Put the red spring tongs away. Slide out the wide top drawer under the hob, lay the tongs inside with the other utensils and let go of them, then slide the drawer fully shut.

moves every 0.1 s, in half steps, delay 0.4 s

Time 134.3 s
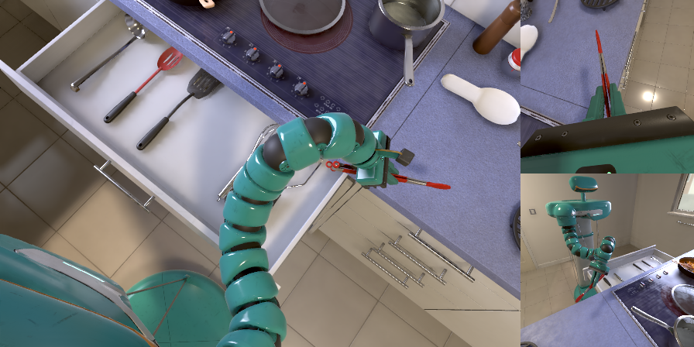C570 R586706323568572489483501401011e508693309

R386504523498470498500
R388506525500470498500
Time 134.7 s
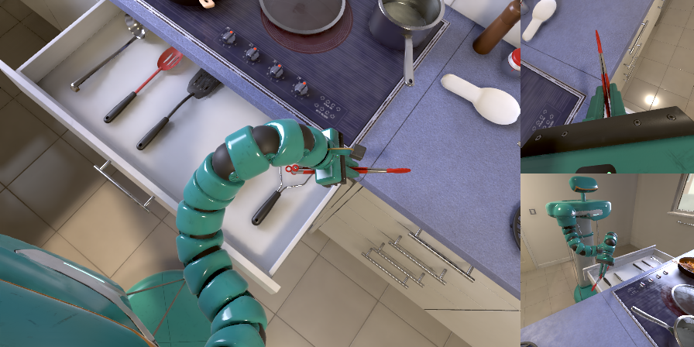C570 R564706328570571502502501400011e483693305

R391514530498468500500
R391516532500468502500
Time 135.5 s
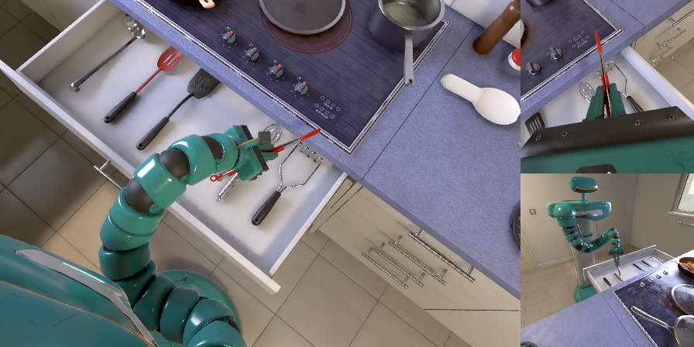C570 R518712340562571533547500412011e446692285

R401522543499472504500
R408520540500474502500
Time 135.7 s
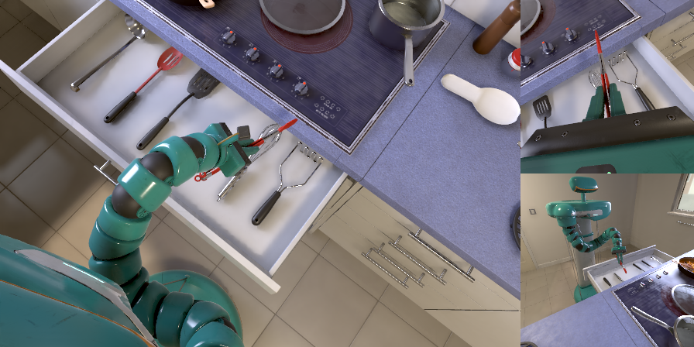C570 R507714345558571540556500417011e441694281

R421518534500478502500
R438514526499484504500
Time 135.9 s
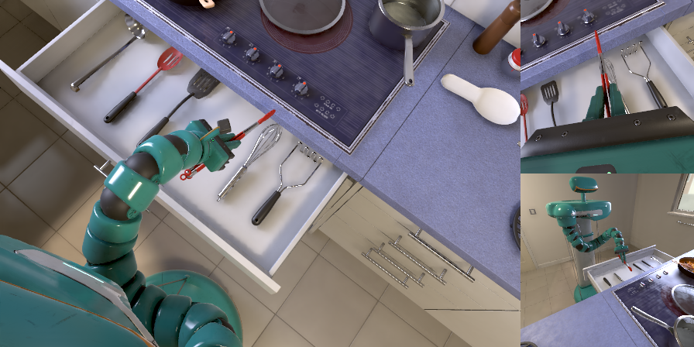C570 R496717350553572544565500424011e438696279

R459510517500488502500
R481502508500494502500
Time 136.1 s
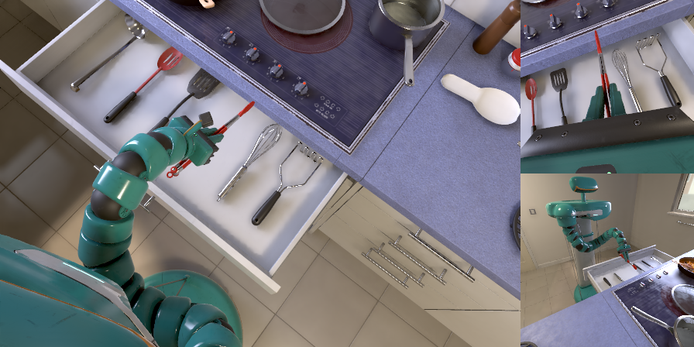C570 R486719354548573549572500430011e436697278

hold
hold
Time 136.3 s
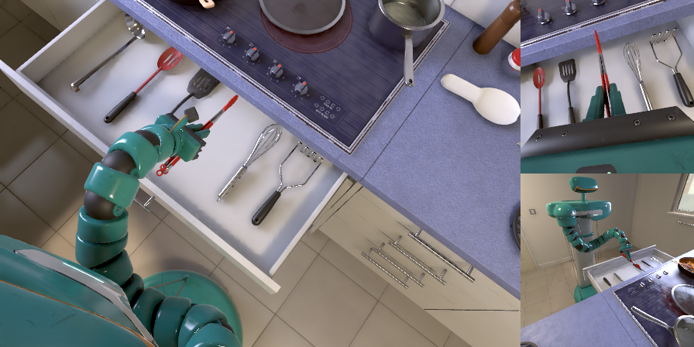C570 R478721358544573552576500436011e435699277

hold
hold
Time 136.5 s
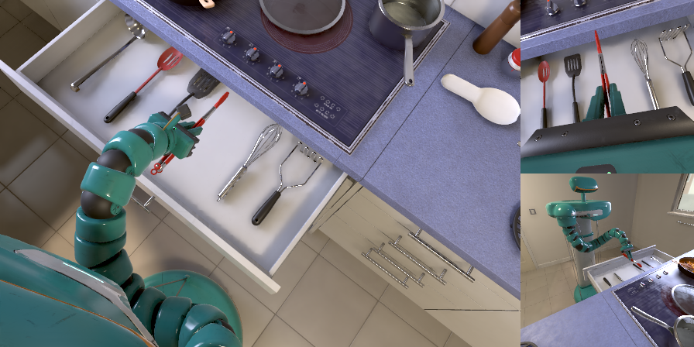C570 R474722359542574553579500438011e434699277

hold
R503500496
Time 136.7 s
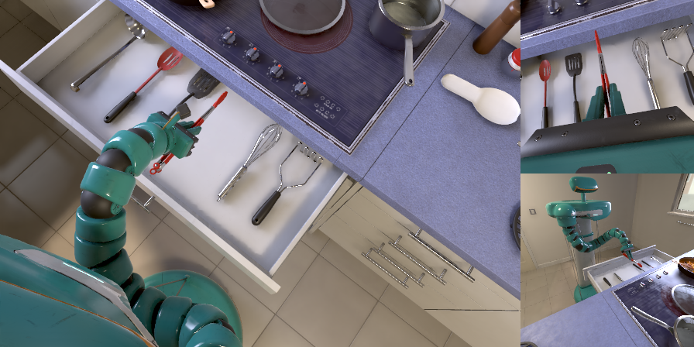C570 R474722359541574553579500439011e434699277

Re499536522
hold
R500494500
hold
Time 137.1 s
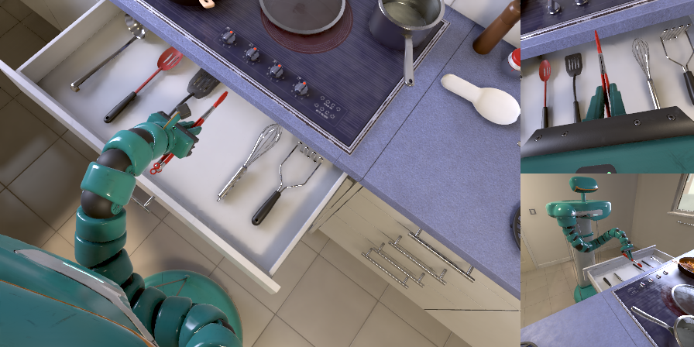C570 R474722359541574553579500438011e434699277

hold
R500516500496500503500
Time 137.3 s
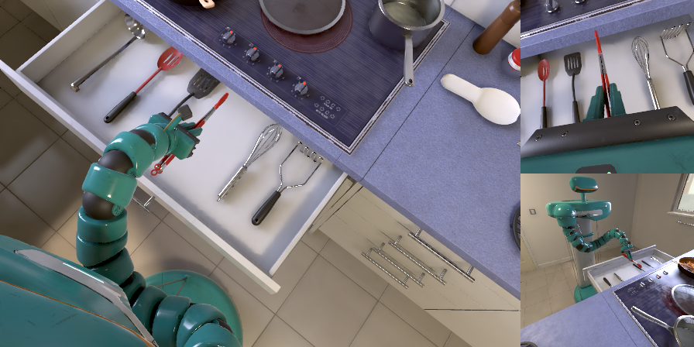C570 R475723359541574553579501438011e434701278

R502540502489500507500
R505566507485500510500
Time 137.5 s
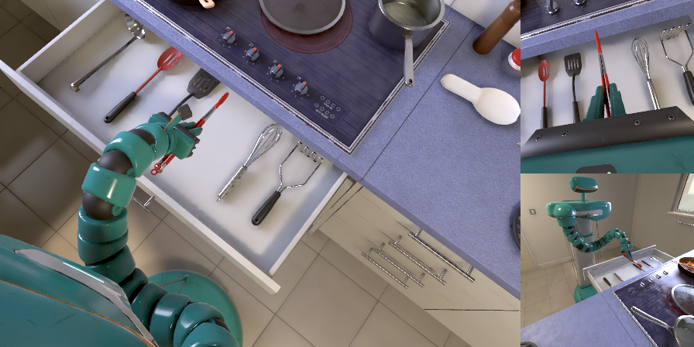C570 R475723359541574553579500438011e434703280

R509580511484500512500
R516584518
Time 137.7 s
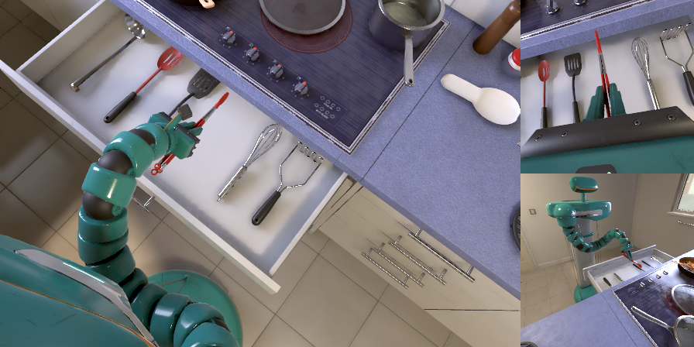C570 R475723359541575553579500438011e434703280

R523580525500500502500
R523580527507498495500
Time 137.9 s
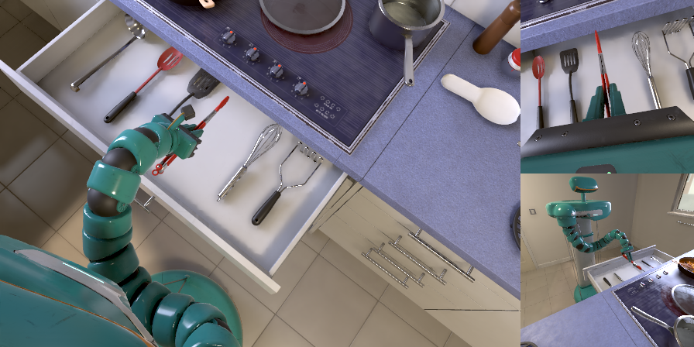C570 R475728360539578549579500438011e436705281

R519574527513498492500
R512562518513498492500
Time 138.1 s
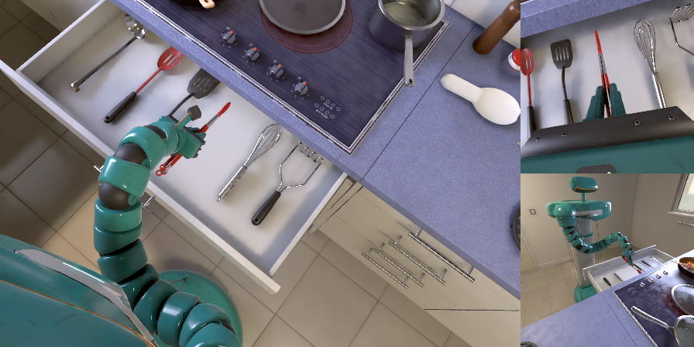C570 R476737361536582545579499438011e440707284

R509546511511500493500
R507532507509500495500
